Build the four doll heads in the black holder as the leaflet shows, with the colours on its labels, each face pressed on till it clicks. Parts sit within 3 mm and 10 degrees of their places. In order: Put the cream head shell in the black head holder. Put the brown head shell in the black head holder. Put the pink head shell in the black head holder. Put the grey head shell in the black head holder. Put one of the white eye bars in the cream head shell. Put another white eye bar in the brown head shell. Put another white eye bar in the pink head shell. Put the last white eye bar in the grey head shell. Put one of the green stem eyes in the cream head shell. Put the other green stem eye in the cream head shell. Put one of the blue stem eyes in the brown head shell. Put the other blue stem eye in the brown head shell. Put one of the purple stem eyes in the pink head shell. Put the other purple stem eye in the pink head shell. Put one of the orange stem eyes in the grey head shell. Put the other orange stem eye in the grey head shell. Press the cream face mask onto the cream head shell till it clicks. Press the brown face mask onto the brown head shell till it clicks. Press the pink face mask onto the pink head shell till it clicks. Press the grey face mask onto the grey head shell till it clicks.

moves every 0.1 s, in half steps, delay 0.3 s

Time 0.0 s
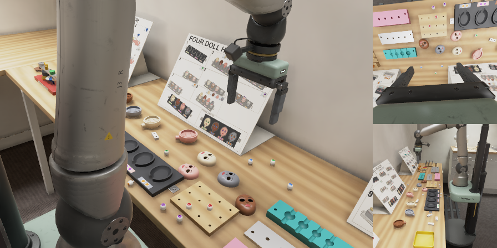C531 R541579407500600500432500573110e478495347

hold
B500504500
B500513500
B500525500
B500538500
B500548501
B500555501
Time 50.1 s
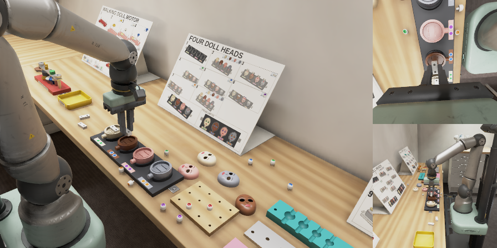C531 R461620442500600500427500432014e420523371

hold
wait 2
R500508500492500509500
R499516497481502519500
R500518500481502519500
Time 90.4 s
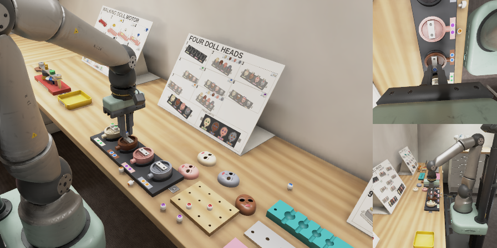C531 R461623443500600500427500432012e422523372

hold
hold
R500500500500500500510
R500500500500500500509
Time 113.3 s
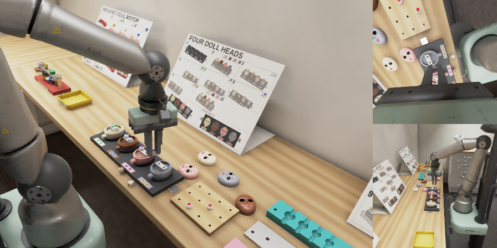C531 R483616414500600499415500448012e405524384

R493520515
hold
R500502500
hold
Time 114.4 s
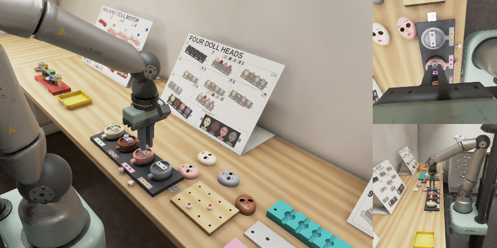C531 R478620425500600500427500432012e407524384

R500514500
R500512500
R500512500
hold
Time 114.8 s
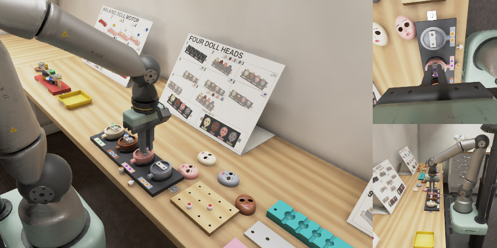C531 R478623425500600500427500432012e408523384

hold
hold
R500500500500500500510
R500500500500500500509
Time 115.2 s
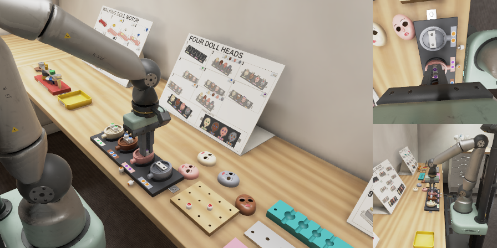C531 R478625425500600500427500432012e409523384

hold
hold
R500492500
R500478500
R500468500
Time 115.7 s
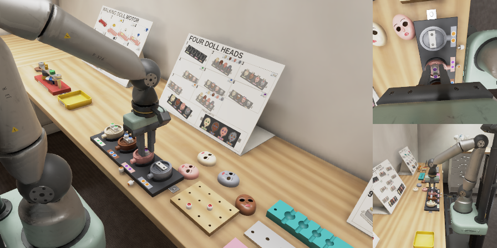C531 R478625425500600500427500432021e409523384

R500462500
R500466500
R500476500
R500488500
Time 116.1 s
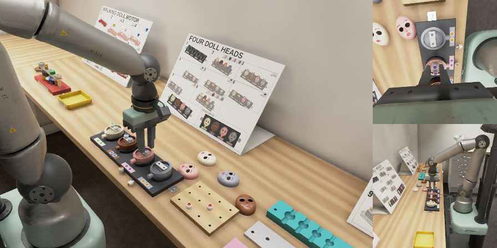C531 R478621425500600500427500432021e407524383

hold
hold
R499500502
B500499500
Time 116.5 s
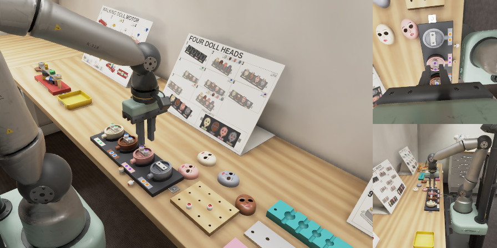C531 R478615425500600500427500432021e404524382

R499500502
R499500502 B500498500
R497500505 B500497500
R497500505 B500497500
R494500506 B500497500
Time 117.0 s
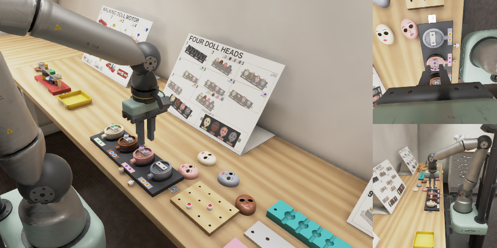C531 R478615425500600500427500432021e405524382

R494500506 B500496500
R494500506 B500495500
R493500507 B500494500
R492500509 B500493500
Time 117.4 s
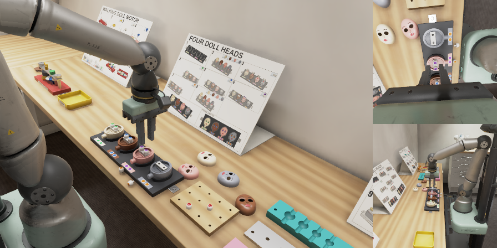C531 R478615425500600500427500432021e405524381

R491500511 B500493500
R488500512 B500493500
R488500512 B499492500
R488500512 B499491500
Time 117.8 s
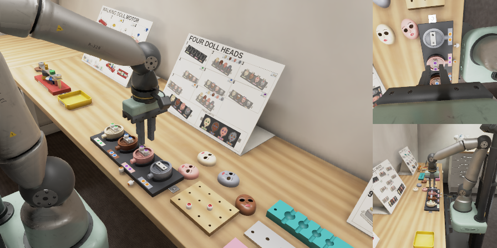C531 R478615425500600500427500432021e407524379

R487500513e492502505 B501491500
R488500516 B501490500
R486500515 B499490500
R484500514 B499489500
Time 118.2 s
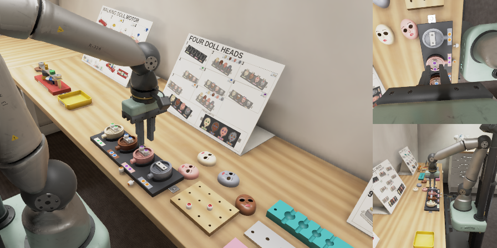C531 R478615424500600500427500432021e408524376

R482500517 B500489500
R484500518 B500488500
R482500517 B500487500
R484500518 B500487500
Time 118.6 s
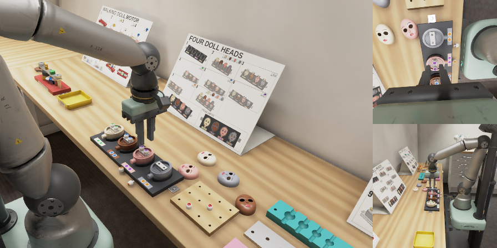C531 R477615425500600500427500432021e410525373

R481500519 B500487500
R480500521 B500487500
R480500521 B500486500
R480500521 B500485500
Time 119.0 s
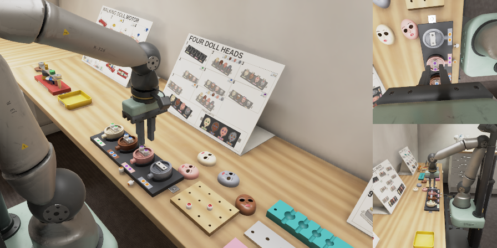C531 R478615425500600500427500432021e414525369

R480500521 B500485500
R479500522 B500485500
R479500522 B500485500
R479500522 B500484500
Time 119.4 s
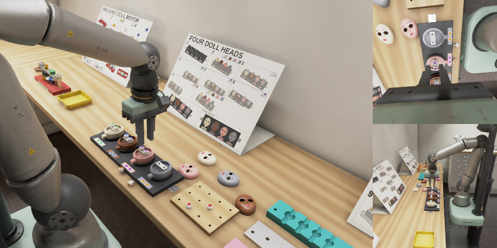C531 R478615425500600500427500432021e418525364

R478500524 B500484500
R478500524 B500484500
R478500524 B500484500
R477500523e500500507 B500483500
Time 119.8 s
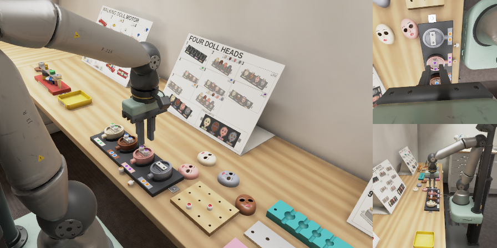C531 R478615425500600500427500432021e424525359

R475500525 B500483500
R478500524 B500483500
R478500524 B500483500
R475500525 B500483500
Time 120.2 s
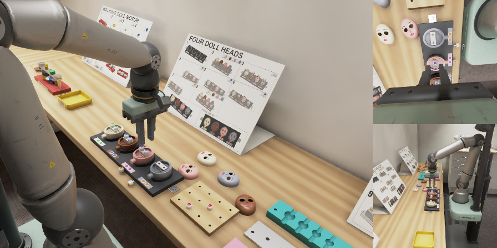C531 R478615425500600500427500432021e430524355

R475500525 B500483500
R477500526 B500483500
R477500526 B500483500
R477500526 B499483500
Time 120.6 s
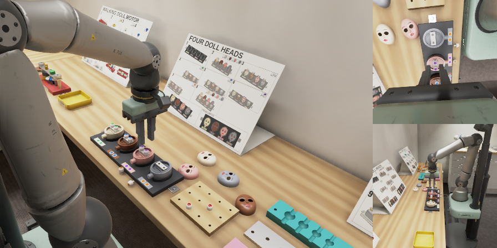C531 R478615425500600500427500432021e437524351

R477500523 B499483500
R477500523 B501483500
R478500524 B501483500
R477500523 B499483500
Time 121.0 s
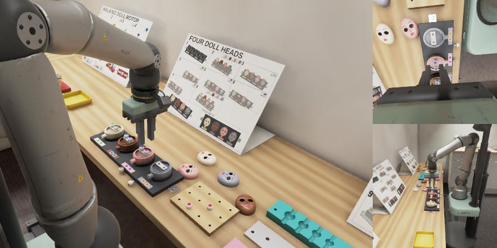C531 R478615425500600500427500432021e446523347

R477500523 B499484500
R478500524 B500484500
R478500524 B500484500
R479500522 B500484500
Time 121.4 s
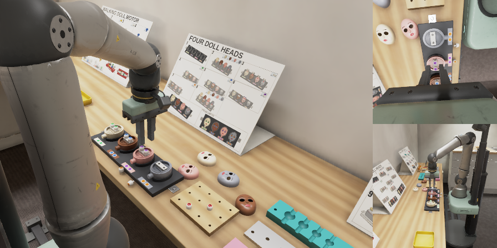C531 R478615425500600500427500432021e456523344

R479502522 B500484500
R477500523 B500485500
R479498522 B500485500
R480500521 B500485500
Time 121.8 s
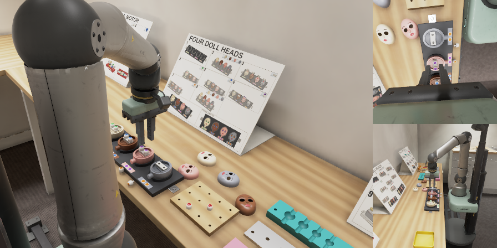C531 R478615425500600500427500432021e466522342

R480500521 B500486500
R480500521 B500486500
R481500519e536504522 B500486500
R482500517 B500487500
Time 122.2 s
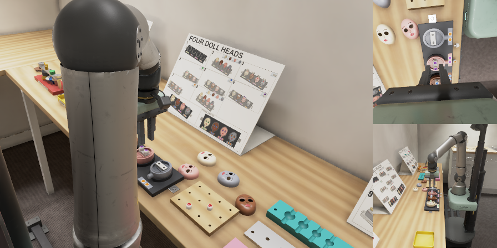C531 R478615425500600500427500432021e478523341

R484500518 B500488500
R481500519 B500488500
R485500517 B500488500
R485500517 B500489500
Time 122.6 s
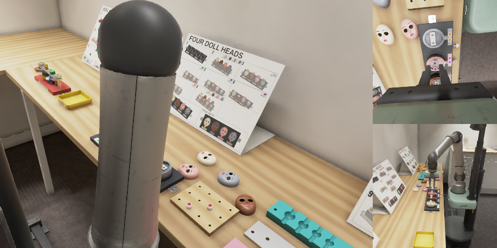C531 R478615425500600500427500432021e490523341

R485500517 B500489500
R486502515 B500490500
R487500513 B500491500
R487500513 B500491500
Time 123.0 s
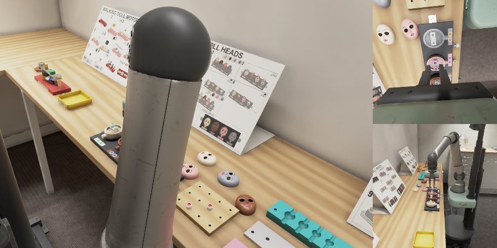C531 R478615425500600500427500432021e497525342

R488500512 B500491500
R488500512 B500492500
R489500510 B500493500
R492500509 B500494500
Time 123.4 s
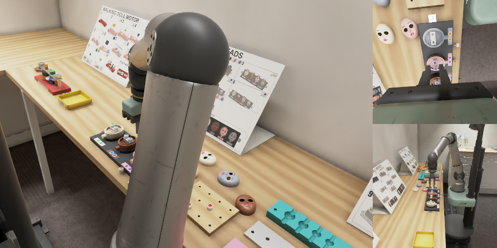C531 R478615425500600500427500432021e503526343

R492500509 B500494500
R493500507 B500495500
R494500506 B500495500
R494500506 B500496500
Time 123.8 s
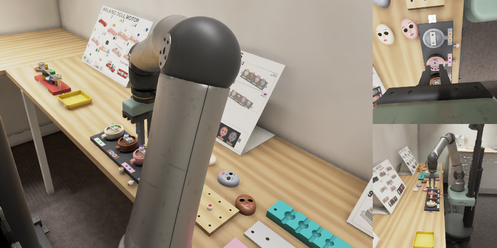C531 R478615425500600500427500432021e506527344

R497500505 B500497500
R495500504 B500497500
hold
R499500502 B500499500
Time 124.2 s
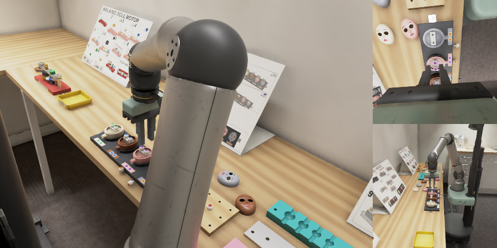C531 R478615425500600500427500432021e508528344

hold
hold
hold
R495484497500510500497
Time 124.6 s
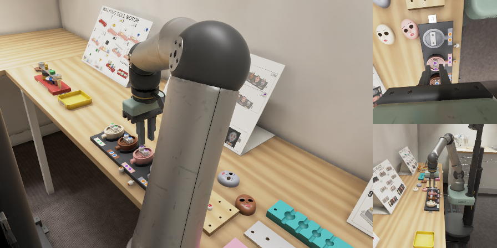C531 R478615425500600500427500432021e509529345

R486472492500522500500
R471476482500548500500
R459488475500574500500
R456496473500582500500
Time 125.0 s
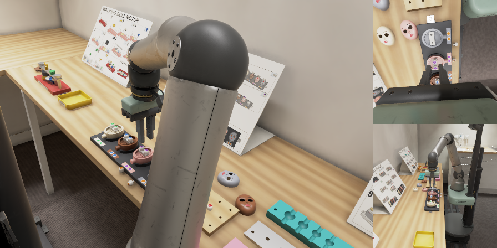C531 R477613424500600500423500436018e508528344

R459502475500584500500
R462512477500586500500
R466522479500586500500
R474534484500584500500
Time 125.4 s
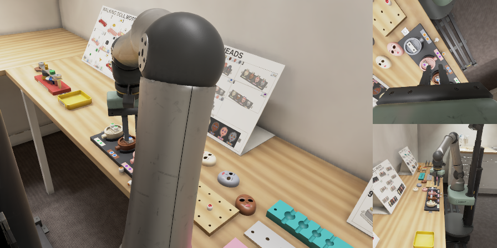C531 R468610419500600500401500485018e500525339

R483544490499582502500
R490552494499568502500
R495552497500548500500
R498540499500524500500
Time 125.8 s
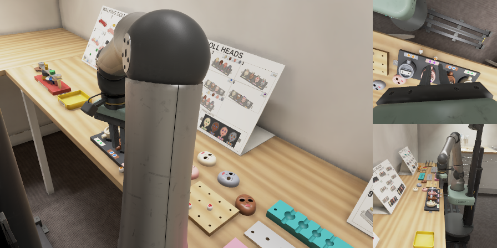C531 R461616415500600500413500549018e496525338

R500524500
R500512500
R500504500500500500500
hold
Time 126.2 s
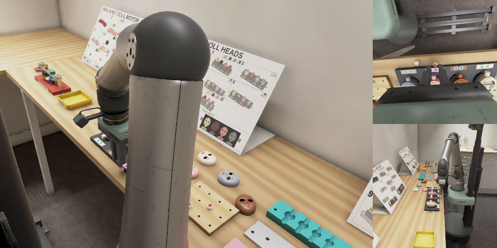C531 R461626415500600500431500573018e496526342

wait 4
R499500502
hold
hold
hold
R500516500
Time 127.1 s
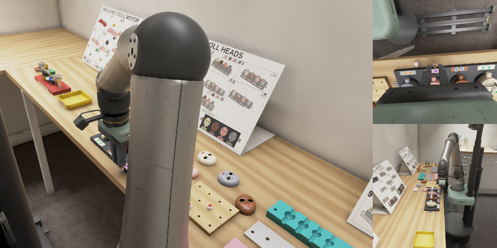C531 R460627415500600500431500573018e497526343

R497532501
R497532501
R500524500
R500514500
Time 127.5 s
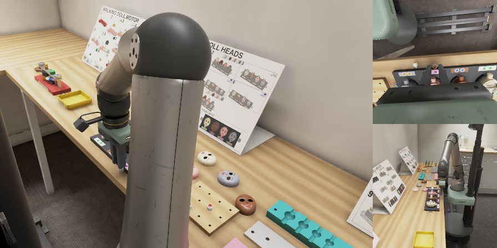C531 R460630415500600500431500573018e497527344

hold
hold
hold
hold
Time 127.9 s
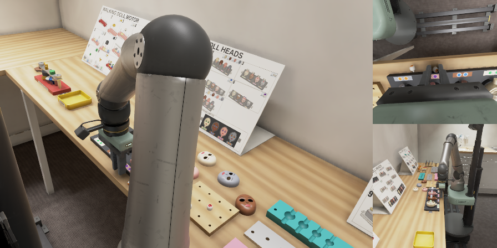C531 R460634415500600499431500573018e498528348

R500484500
R500470500
R501462498
R500462500
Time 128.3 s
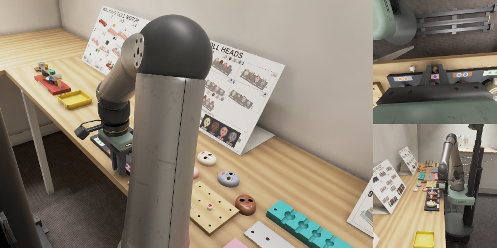C531 R460634415500600499431500573018e498528348

R500470500
R502484501
R503494499
R500498500
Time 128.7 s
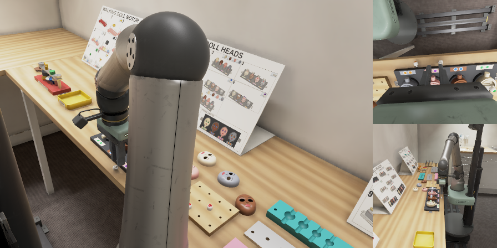C531 R460625415500600500431500573018e496526343

hold
hold
hold
R495498509500500500511e508504510
R490496517e509508520
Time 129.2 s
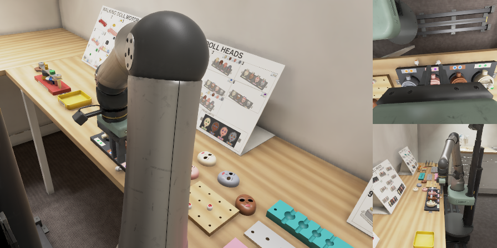C531 R460624415500600500431500573018e496526342

R491506515e506506520
R494516506e503504514
R500512500e503502507
hold
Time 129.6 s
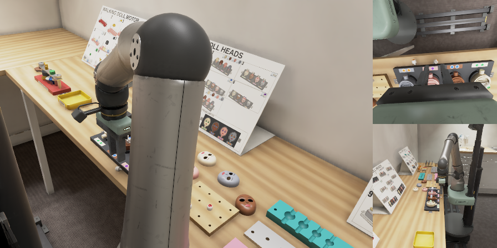C531 R459624417500600500431500573029e497527344

hold
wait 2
R498512499
R495524497
R495522497
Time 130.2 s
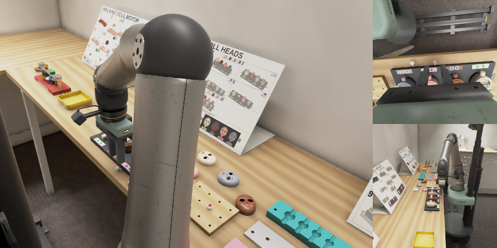C531 R459626417500600500431500573029e498527346

R497516498503502499500
R498520499
R499526497500500500500
R500524500
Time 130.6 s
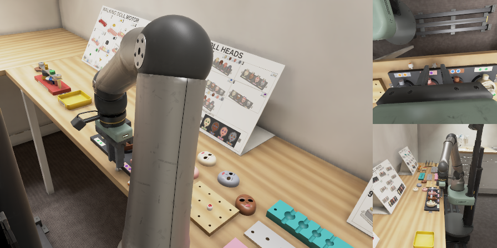C531 R458629417500600500431500573029e498528348

R500518500
R500510500
R500504500
hold
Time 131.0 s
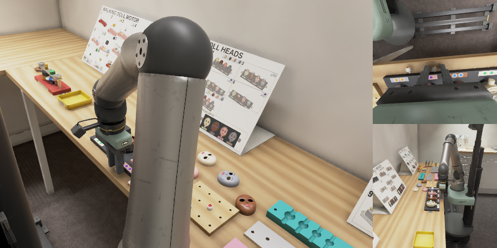C531 R458634417500600500432500573029e498529350

hold
hold
R500500500500500500471
hold
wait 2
